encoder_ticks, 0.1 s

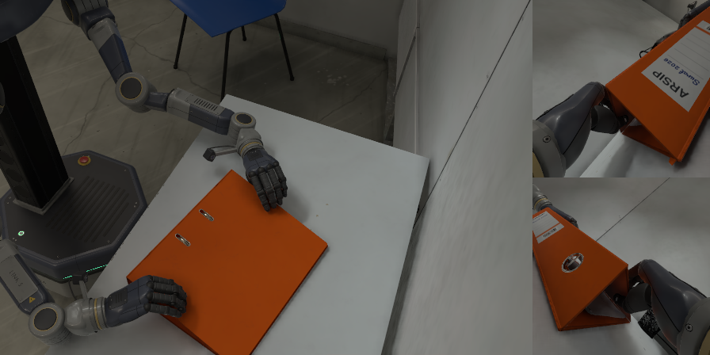R joints 56 67 -61 37 -29 60 73, 689 -410 51, 75 40 -52, 35 44 83, 2, tips 15 38 123, 21 56 124, 4 53 124, -12 52 121, -27 55 110. L joints -29 69 62 31 44 -49 -112, 765 -116 51, 64 -56 -53, -23 52 -82, 0, tips 15 -40 124, 21 -57 126, 4 -52 124, -12 -51 122, -28 -53 109. Torso joints 330. Camera 964 -787 987, -19 61 -77, 93 37 6
2681,2809,1354,2465,1715,2733,2876,2,15,38,123,21,56,124,4,53,124,-12,52,121,-27,55,110,1722,2837,2756,2399,2546,1495,771,0,15,-40,124,21,-57,126,4,-52,124,-12,-51,122,-28,-53,109,330

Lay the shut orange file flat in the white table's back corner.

2694,2825,1348,2496,1711,2717,2907,0,14,45,121,20,46,121,4,51,124,-13,50,122,-27,53,110,1710,2846,2740,2433,2522,1489,819,0,16,-53,119,20,-49,123,4,-52,124,-12,-52,122,-28,-53,109,330
